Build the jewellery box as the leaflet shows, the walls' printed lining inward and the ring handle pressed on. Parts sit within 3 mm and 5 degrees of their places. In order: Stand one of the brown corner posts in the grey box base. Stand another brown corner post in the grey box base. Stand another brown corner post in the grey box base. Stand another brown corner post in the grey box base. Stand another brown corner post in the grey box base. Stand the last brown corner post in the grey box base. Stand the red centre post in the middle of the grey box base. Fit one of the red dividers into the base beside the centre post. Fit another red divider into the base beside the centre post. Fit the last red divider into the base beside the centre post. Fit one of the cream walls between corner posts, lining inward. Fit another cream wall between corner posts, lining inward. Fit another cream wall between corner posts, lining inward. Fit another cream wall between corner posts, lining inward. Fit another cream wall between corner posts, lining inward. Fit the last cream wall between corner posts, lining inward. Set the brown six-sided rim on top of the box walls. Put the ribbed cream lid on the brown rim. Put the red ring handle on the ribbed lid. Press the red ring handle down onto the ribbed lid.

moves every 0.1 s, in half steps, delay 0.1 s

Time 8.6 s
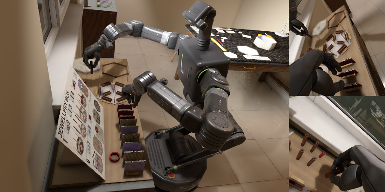C537 R449659507499600499401499483007t515535624i523557625m506557625r490541561l478540555e503626583 L507664439500600500541500409020t515471624i523436625m506436625r490460566l478460560e572621364

R604496553e537498570
R604502553e540498567
R589502545e535498553
R569502536e528500541
R542502520
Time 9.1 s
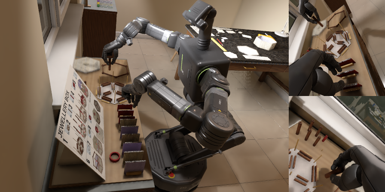C537 R472658519499600499401499483007t515535624i523557625m506557625r490541561l478540555e512626599 L507664440500600500541500409020t515471624i523436625m506436625r490460566l478460560e572621364

R520500510
hold
R502498501501500498500
hold
R502498501
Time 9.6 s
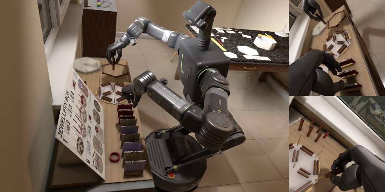C537 R475659520500600499401500483007t515535624i523557625m506557625r490541561l478540555e514626602 L507664440500600500541500409020t515471624i523436625m506436625r490460566l478460560e571621364

hold
R504502499499500504500
R505506497498500506500
R505510497500500506500
R504510499
R502512501
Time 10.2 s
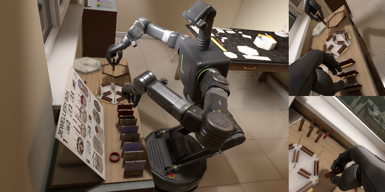C537 R476660520497600499402497483007t515535624i523557625m506557625r490541561l478540555e514627602 L507664440500600500541500409020t515471624i523436625m506436625r490460566l478460560e571621364

R502512501
R502510501
R502506501
Rt501504499r500500499
hold
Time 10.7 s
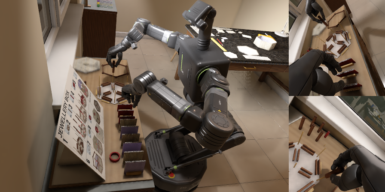C537 R476663520497600499402497483007t515535624i523557625m506557625r490541560l478540555e514628602 L507664440500600500541500409020t515471624i523436625m506436625r490460566l478460560e571621364

hold
R502518501
R502540501
R501564502
R501574502
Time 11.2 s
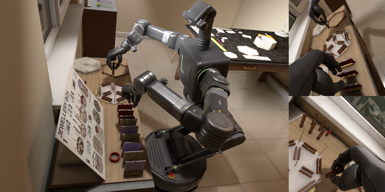C537 R476668520497600499402497483007t515535624i523557625m506557625r490541560l478540554e514630602 L507664440500600500541500409020t515471624i523436625m506436625r490460566l478460560e571621364

R502574501
R502558501t501503499i500499500m500498499e505522504
R502536501t500501500m500499500
R502516501t500499500i500501500m500501500
Rt500499500i500501500m500502500
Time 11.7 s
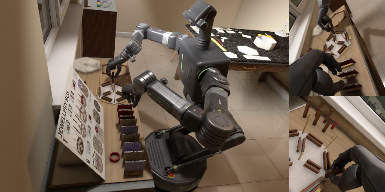C537 R476682520497600499402497483008t516534624i524557625m506557625r490541560l478540554e515637603 L507664440500600500541500409020t515471624i523436625m506436625r490460566l478460560e572621364

Rt500498500i500502500m500502500
Rt500497500i500503500m500503500
Rt500494500i500507500m500507500r500500501l500500501
R501498502t500491500i500510500m500510500r500500502l500500502
Rt500493500r500500503l500500503
Ri500505500m500505500r500500503
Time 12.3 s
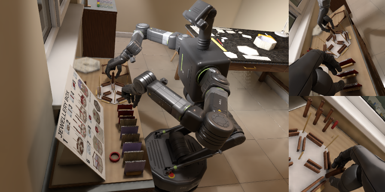C537 R476683520497600499402497483022t515528624i524565625m506565625r490541561l478540555e515637603 L507664440500600500541500409020t515471624i523436625m506436625r490460566l478460560e571621364

hold
R502488501t500502500i500499500m500499500r500499503l501499503
R502472501t500507499i500497499m500497499r500499501l501499501
R500446500t500502500i500498500m500498500r500499502l501499502
R500420500i500500501
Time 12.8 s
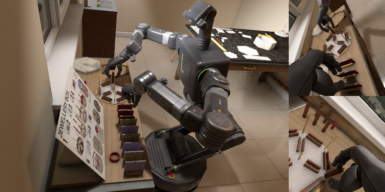C537 R476681520497600499402497483027t515526624i524568625m506569625r490540565l479539559e515636603 L507664440500600500541500409020t515471624i523436625m506436625r490460566l478460560e571621364

R487418488500498500500t500502500i500499500m500499500r500500499l500500499
R461438467500494500500t500500501i500498500m500498500r500500501l500501500
R436468445501492498500t500501500m500499500r500501500e460482443
R421492433501490498500t500503499i500497499m500498499r500501499l500500499e456490432
R416504429501488498500t500501500i500499500m500500501r499500500l500499500
